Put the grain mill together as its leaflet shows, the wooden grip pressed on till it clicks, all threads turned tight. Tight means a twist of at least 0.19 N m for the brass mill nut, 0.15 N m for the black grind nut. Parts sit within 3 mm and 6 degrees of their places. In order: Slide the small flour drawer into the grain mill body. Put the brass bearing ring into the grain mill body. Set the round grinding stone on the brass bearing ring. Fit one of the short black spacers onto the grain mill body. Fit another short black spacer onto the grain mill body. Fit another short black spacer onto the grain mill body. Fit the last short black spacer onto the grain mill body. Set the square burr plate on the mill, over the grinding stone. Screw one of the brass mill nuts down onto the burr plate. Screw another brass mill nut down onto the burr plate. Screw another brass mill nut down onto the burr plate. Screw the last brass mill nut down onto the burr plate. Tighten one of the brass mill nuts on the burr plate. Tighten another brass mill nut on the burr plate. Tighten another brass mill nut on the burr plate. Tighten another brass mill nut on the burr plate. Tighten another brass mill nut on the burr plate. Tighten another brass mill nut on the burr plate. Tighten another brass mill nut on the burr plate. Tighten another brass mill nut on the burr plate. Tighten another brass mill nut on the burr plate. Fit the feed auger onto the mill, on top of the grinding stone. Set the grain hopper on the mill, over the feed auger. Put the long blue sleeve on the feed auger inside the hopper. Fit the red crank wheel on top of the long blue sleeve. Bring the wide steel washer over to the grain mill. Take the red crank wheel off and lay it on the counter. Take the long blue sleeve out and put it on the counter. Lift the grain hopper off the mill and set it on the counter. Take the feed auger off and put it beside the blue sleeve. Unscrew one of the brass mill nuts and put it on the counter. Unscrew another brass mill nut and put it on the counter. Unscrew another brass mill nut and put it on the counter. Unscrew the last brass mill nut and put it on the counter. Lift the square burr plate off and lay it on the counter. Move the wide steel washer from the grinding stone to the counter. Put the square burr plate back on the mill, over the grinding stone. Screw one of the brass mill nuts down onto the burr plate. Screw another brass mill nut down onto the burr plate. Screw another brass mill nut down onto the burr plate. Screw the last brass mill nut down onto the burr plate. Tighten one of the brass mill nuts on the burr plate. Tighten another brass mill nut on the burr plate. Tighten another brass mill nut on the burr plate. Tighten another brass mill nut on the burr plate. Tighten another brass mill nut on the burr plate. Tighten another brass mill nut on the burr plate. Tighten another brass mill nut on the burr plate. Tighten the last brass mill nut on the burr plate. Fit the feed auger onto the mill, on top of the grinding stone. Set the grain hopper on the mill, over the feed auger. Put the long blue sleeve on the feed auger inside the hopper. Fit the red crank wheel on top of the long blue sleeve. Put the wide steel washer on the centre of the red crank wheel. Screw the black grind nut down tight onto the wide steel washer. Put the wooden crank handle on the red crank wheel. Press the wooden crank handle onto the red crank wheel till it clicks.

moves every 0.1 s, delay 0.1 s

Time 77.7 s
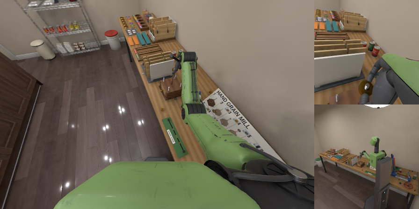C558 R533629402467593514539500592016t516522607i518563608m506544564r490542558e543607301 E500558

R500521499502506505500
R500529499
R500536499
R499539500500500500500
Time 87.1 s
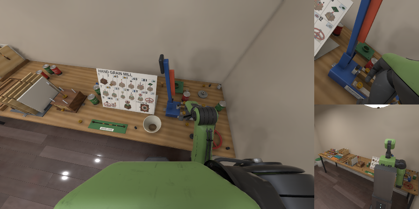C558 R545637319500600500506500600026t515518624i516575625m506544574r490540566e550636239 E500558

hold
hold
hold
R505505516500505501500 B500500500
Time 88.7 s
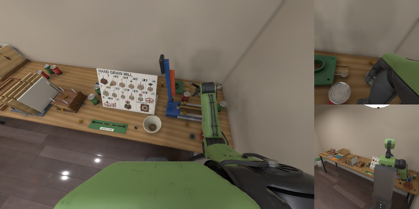C558 R574651371483597517564498577026t515518624i516575625m506544574r490540566e567626271 E500558

R544500530506517506500
R545499526507517506500
R544501522507516506500
R538514517506513505500
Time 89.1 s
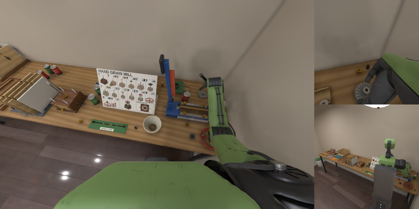C558 R592652384480593530581499558026t515518624i516575625m506544574r490540566e573619281 E500558

R529527512504508504500
R517533505
R507529501501500500500
R501518499501499500500
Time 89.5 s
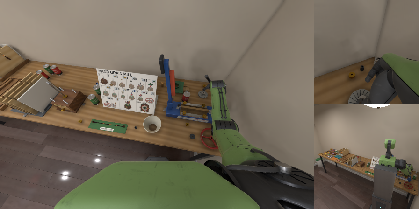C558 R601662389478591536587501550026t515518624i516575625m506544574r490540566e576614286 E500558

hold
hold
hold
R501515500500498500500
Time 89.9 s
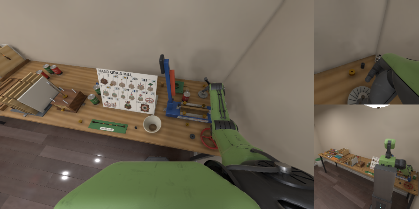C558 R602665389478590537586500551026t515518624i516575625m506544574r490540566e575614286 E500558

R502529501500497499500
R501531501500497500500
R501523501500498500500
R500513500
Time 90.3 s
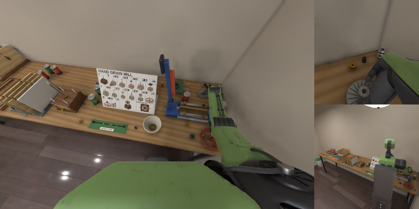C558 R602675389477591536585500553026t515518624i516575625m506544574r490540566e574612289 E500558

hold
hold
hold
hold
hold
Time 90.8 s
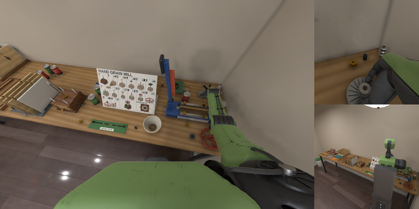C558 R602678389477591536584500554026t515518624i516575625m506544574r490540566e573611291 E500558

Rt500505500i500496500
hold
Rt500505500
Rt500504500i500496500
Ri499496500
Rt499503500
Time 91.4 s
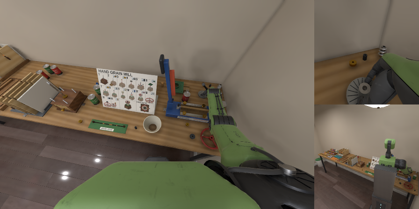C558 R602678389477591536584500554018t515524624i516570625m506544574r490540566e573611291 E500558

R500500500t500503500i500496500
Rt500503500i500496500
R500500500t500503500i500496500
Rt500504500i500495500
Rt500499500i500499500
Rt500504499i501495499m500500499r500500499
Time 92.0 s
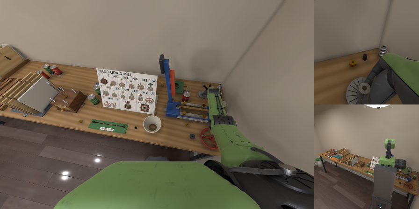C558 R602678389477591536584500554011t515528624i515565626m506544574r490540566e574611291 E500558

Rt501510497i502489496m500500497r500500497
Rt501514496i502486495
Ri502487496m500500497r500500497
Rt501514496m500500497r500500497
Rm500500497r500500497
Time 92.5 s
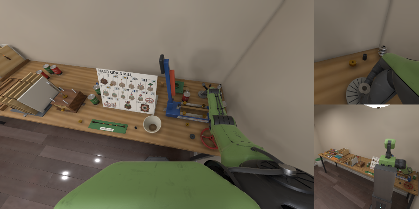C558 R602678389477591535584500554009t515529624i516563625m506544571r490540563e573611291 E500558

Rm500500497r500500497
Rt501513497i501487496m500500497r500500497
R500495500
R500486499500501500500m500500497r500501498
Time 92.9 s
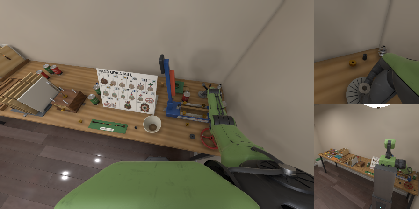C558 R602678389477591535584500554009t515529624i516564625m507544567r490540559e573611291 E500558

R500482499
R499488500500501500500t502513496m500500497r500501498
R499496500
hold
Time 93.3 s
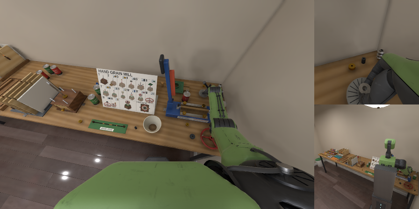C558 R602673389478591535585500553009t515530624i515564625m507544564r490542557e574612289 E500558

Rm500501499r499502499
hold
R500498499
R500494499e500496499
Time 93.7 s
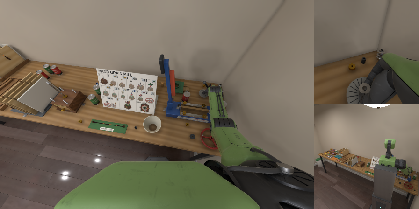C558 R602673389478591535585500553010t515530624i515564625m507545563r490543555e574612288 E500558

R500487500e500487500
R500478500e500481500
R499473500e501479498
R499474499e501480498
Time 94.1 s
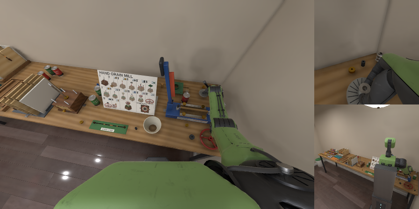C558 R602672389478591536585500553010t515530624i515564625m507545562r489544555e574613288 E500558

R500477499e500480499
R500479500e500479500
R500482500e499478501
Re499483502
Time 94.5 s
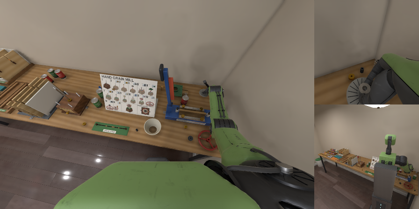C558 R602671389478591536585500552010t515530624i515564625m507545562r489544555e575613288 E500558

R499497500
hold
hold
hold
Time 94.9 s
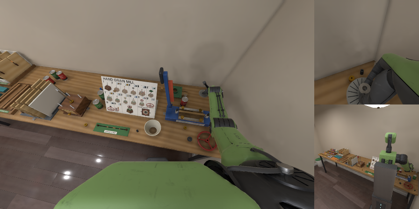C558 R602673389478591535585500553010t515530624i515564625m507545562r489544555e574612289 E500558

R498486494500501499500
R495475486
R489479471501500498500
R482490457501497497500t503513496
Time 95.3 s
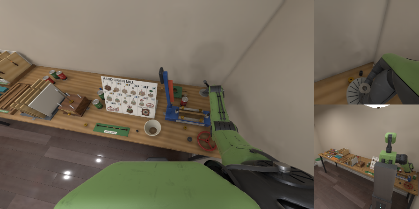C558 R601667385479591536585499552010t515530624i515564625m507545562r489544555e576618279 E500558

R476495451500496498500
R474494453500496499500
R473493455500495499500
R472491456500495499500
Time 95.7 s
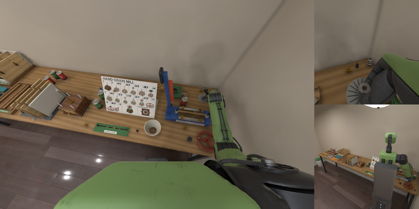C558 R594665368480591535583497555010t516530624i515564625m507545562r489544555e578625262 E500558

R472489456500495500500
R472488456500495501500
R471486457500495501500
R472485457500495501500
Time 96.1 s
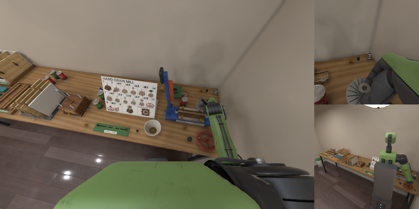C558 R583660349479592534579496561010t516530624i515564625m507545562r489544555e581628243 E500558

R472484457500496502500
R472483457499496502500
R473481458499495502500
R474480459500495502500
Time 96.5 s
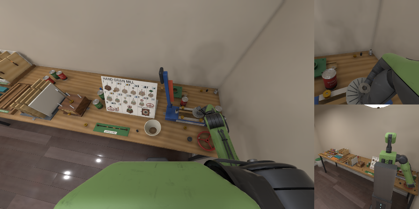C558 R572654330475591532575498566010t516530624i515564625m507545562r489544555e582627227 E500558

R477481462500496502500
R481483468499497502500
R488490481
R494497494500499501500
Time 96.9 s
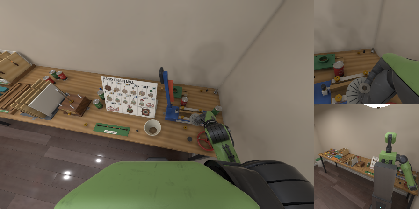C558 R563645314470591530571500570010t516530624i515564625m507545562r489544555e584623214 E500558

hold
hold
hold
hold
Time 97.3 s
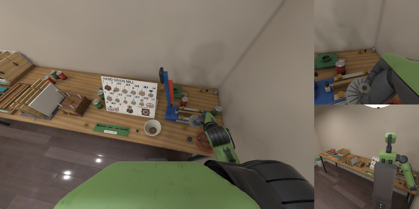C558 R562645313470590530571500570010t516530624i515564625m507545562r489544555e584623213 E500558

hold
R499500500
hold
Rt500513497
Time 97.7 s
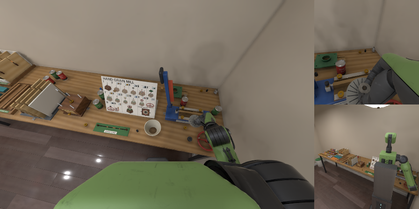C558 R562645313470590530571501571010t516530624i515564625m507545562r489544555e583623213 E500558

hold
hold
B500500503
B500500512
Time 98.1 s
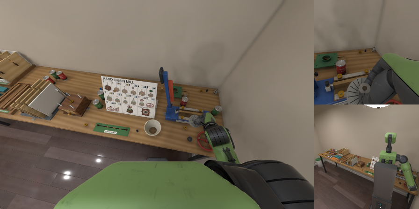C558 R562645313470590530571501571010t514530624i515564625m507545562r489544555e583623213 E500558

B500500525
R499499500t503513496 B500500539
B500500550
B500500560
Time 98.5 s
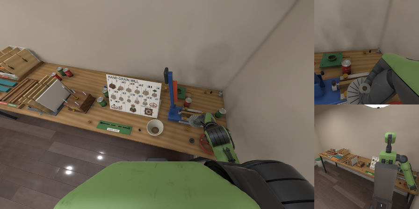C558 R562645313470590530571501571010t514530624i515564625m507545562r489544555e583623214 E500558

B500500568
R498500500 B500500574
B500500577
R499499500 B500500579
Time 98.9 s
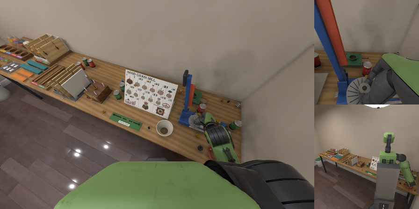C558 R562645313469590530571501571010t515530624i515564625m507545562r489544555e583623213 E500558

B500500577
B500500574
B500500567
B500500559
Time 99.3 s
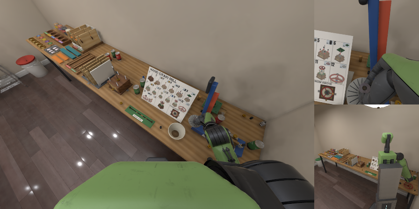C558 R562645313469590530571501571010t515530624i515564625m507545562r489544555e583623213 E500558

B500500549
B500500538
B500500526
R500500499 B500500512
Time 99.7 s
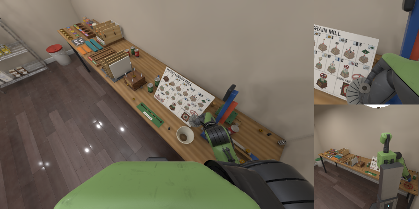C558 R562645313470591530571501571010t515530624i515564625m507545562r489544555e583623214 E500558

R501500499 B503500508
B512500515
B522501531
B532501545
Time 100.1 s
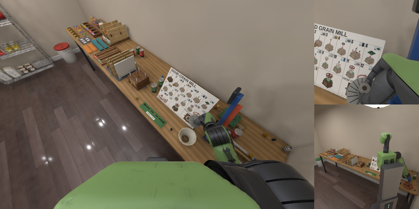C558 R562645314469590530571500571010t515530624i515564625m507545562r489544555e583623215 E500558

R498501506 B540502557
B547503565
B551503573
R498499500 B553504575
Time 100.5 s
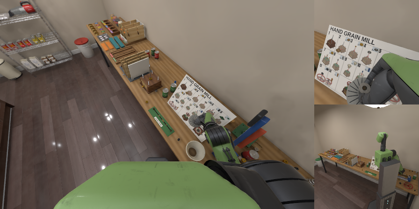C558 R562645313469590530571501571010t515530624i515564625m507545562r489544555e583623213 E500558

B553504576
B551504573
B548503566
B543503559
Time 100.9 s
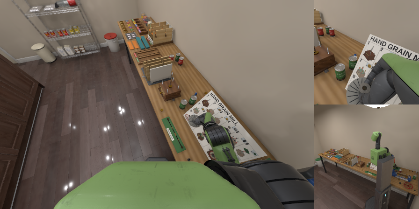C558 R562645313469591530571501571010t515530624i515564625m507545562r489544555e583623217 E500558

B535502549
B526501536
R500498496 B516501521
hold
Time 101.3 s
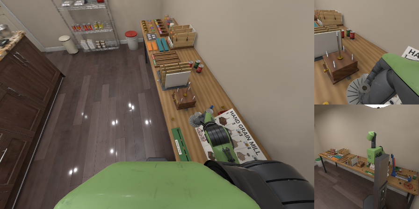C558 R562645313470591529571501571010t515530624i515564625m507545562r489544555e583623212 E500558

hold
hold
hold
hold
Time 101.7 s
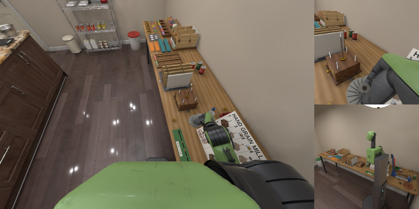C558 R562645313470590530571501571010t515530624i515564625m507545562r489544555e583623214 E500558

hold
hold
hold
R501499501
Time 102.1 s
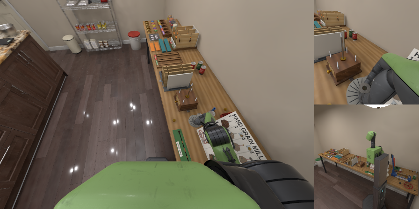C558 R562645313470591530571501571010t515530624i515564625m507545562r489544555e583623213 E500558

R504499514500501499500
R508499530501502498500
R510498542501503498500
R512495547501504498500
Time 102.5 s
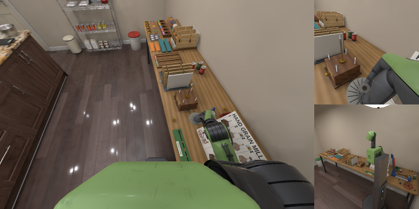C558 R564645319471591531572499569010t515530624i515564625m507545562r489544555e582626220 E500558

R511491548500504498500
R509488548500503499500
R507484548
R506481547501502500500
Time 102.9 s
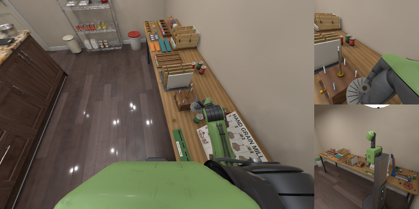C558 R568642339475591532575497566010t515530624i515564625m507545562r489544555e576630240 E500558

R504478545
R502475544
R500472542500500501500
R498470541499499501500
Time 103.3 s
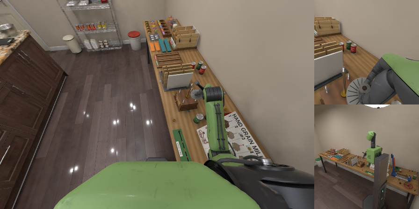C558 R569634359475591533576497565010t515530624i515564625m507545562r489544555e571628262 E500558

R496468539500498501500
R494470537500498501500
R495488529500498501500
R495508521500498501500
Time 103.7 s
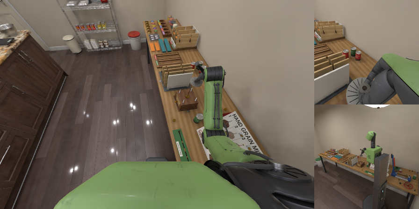C558 R568621375473591532575499566010t515530624i515564625m507545562r489544555e566620282 E500558

R497522510500498501500
R499522502
R500515499
hold
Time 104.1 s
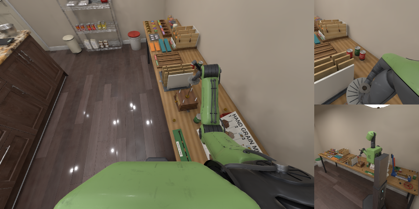C558 R566628381471591530573501568010t515530624i515564625m507545562r489544555e564620284 E500558

hold
R500499499
R500500499
R500504499
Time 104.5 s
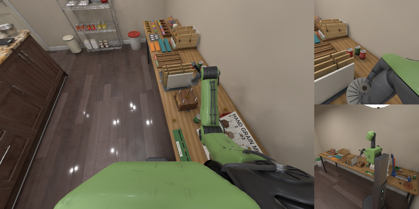C558 R566629381471591531573500568010t515530624i515564625m507545562r489544555e564620283 E500558

R500508500501499499500
R500510500
R500510500
R500509499500500500500
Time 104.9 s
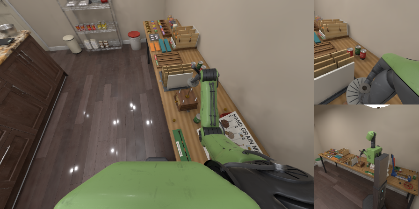C558 R566632381471591531572499569010t515530624i515564625m507545562r489544555e564621282 E500558

R500508499
R499505500
R499501500
R499499500500500500500
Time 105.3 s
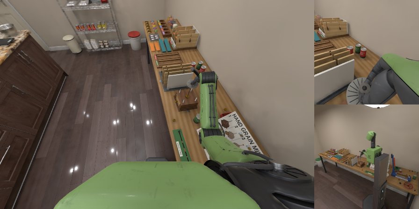C558 R566636381471591531572500569010t515530624i515564625m507545562r489544555e564622280 E500558

hold
R500501499
R500512499
R500525499500499500500
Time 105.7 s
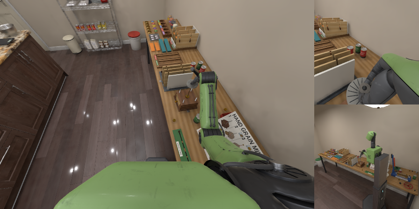C558 R566636381471590531572500569010t515530624i515564625m507545562r489544555e564622280 E500558

R500534500500498500500
R500537500500498500500
R500539500500498500500
R500538500
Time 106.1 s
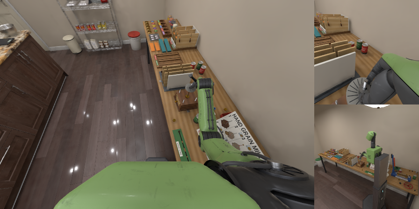C558 R566649381470591530571500571010t515530624i515564625m507545562r489544555e563624277 E500558

R500538500500499500500
R500537499500498500500
R500531500
R500523500
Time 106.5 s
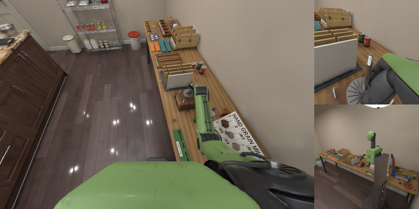C558 R566667381469591529569500573010t515530624i515564625m507545562r489544555e561626275 E500558

R500512500
hold
hold
hold
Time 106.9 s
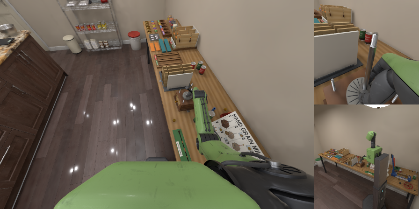C558 R566672381469590529568500573010t515530624i515564625m507545562r489544555e561625275 E500558

hold
R501500500
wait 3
Rt500507498i501493498
R500499500t499500500i500499500
R500497500t500499500i500502500
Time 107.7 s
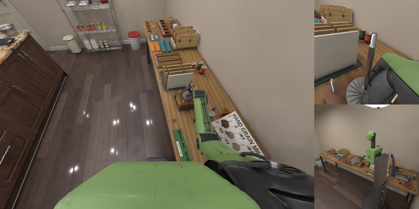C558 R567672381469591529569500573010t515529624i515564625m507545562r489544555e561625275 E500558

R500494500t500498500i500503500
R500482500500501500500t500497500i500504500
R500469500t500494500i500506500m500499503r500499502
R500456500500502500500m500498507r501497506
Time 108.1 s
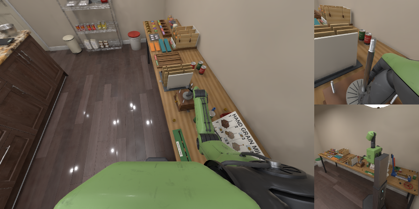C558 R567668381469591529569500572014t515527624i515567625m507545562r489544555e562625275 E500558

R499447500500502500500m500499508r501497506
R499443501500502500500m500500506r500498507
R499444500500502500500m500500505
R496444500r500500504
